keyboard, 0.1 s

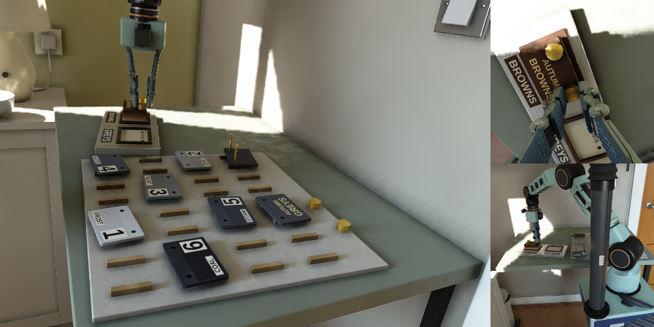R -224 244 969, -1 100 0, 99 1 13, 20. Base. Camera 319, 4 37 93, 99 -11 0

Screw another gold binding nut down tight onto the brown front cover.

> e13 x10
